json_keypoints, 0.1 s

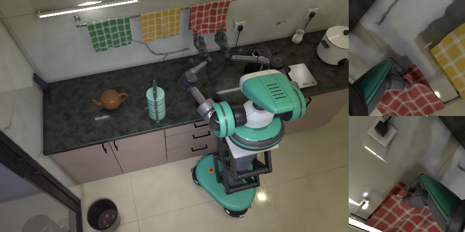R 747 -57 1190, 68 -1 74, 74 -1 -68, 0, tips 14 40 125, 25 48 125, 6 49 126, -10 43 56, -22 41 51. L 744 130 1192, 67 0 74, -74 0 67, 0, tips 13 -43 124, 22 -48 125, 7 -51 126, -10 -43 56, -22 -42 51. Base. Camera -649 633 2518, 50 -12 -85, -25 -97 -1
{"right": {"points": [665.7, -56.5, 1101.9, 739.7, -57.1, 1196.9, 754.4, -57.3, 1183.4], "thumb": [14.5, 40.1, 124.9], "index": [25.5, 47.6, 124.8], "middle": [5.7, 48.5, 125.9], "ring": [-9.7, 43.2, 55.7], "little": [-21.7, 41.4, 51.2]}, "left": {"points": [663.1, 129.7, 1102.9, 736.4, 129.7, 1198.4, 751.2, 129.8, 1185.0], "thumb": [12.8, -43.0, 124.3], "index": [22.2, -48.4, 125.1], "middle": [6.7, -50.8, 125.8], "ring": [-10.0, -43.0, 55.8], "little": [-21.8, -41.6, 50.7]}, "base": [0.0, 0.0, 0.000]}

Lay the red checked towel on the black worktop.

{"right": {"points": [638.8, -58.0, 1112.2, 715.1, -58.5, 1205.4, 729.5, -58.6, 1191.5], "thumb": [19.0, 71.1, 109.7], "index": [18.8, 34.4, 118.5], "middle": [4.6, 33.7, 116.8], "ring": [-9.8, 43.4, 55.5], "little": [-21.4, 41.4, 51.2]}, "left": {"points": [636.1, 129.6, 1114.2, 711.7, 129.8, 1207.9, 726.2, 129.9, 1194.0], "thumb": [19.0, -71.7, 109.7], "index": [19.3, -34.4, 118.7], "middle": [4.3, -35.6, 116.8], "ring": [-10.1, -43.3, 55.7], "little": [-21.4, -41.6, 50.7]}, "base": [0.0, -0.2, 0.000]}
